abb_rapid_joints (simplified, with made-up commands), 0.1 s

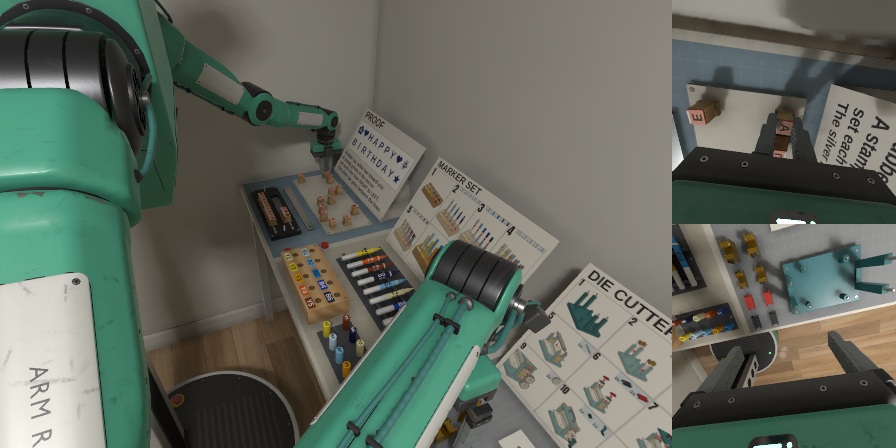R joints -4 60 -5 123 60 -98 31, 405 -423 267, 0 0 -100, 0 -100 0, 110. L joints 43 28 16 21 8 -69 57, 607 635 33, 0 1 -100, 100 0 0, 19. Torso joints 880. Base. Camera 187 -626 740, 28 76 -59, 94 -34 1
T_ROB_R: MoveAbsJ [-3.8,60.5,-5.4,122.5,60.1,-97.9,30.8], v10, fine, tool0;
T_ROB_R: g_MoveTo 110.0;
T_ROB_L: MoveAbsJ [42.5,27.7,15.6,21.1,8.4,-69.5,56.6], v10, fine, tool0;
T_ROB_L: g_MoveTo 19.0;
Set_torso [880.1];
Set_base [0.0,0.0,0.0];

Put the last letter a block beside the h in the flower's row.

T_ROB_R: MoveAbsJ [-3.9,60.5,-5.3,122.6,60.1,-97.9,30.8], v10, fine, tool0;
T_ROB_L: MoveAbsJ [39.3,27.2,16.3,29.3,9.0,-74.7,57.5], v400, fine, tool0;
T_ROB_L: g_MoveTo 0.0;
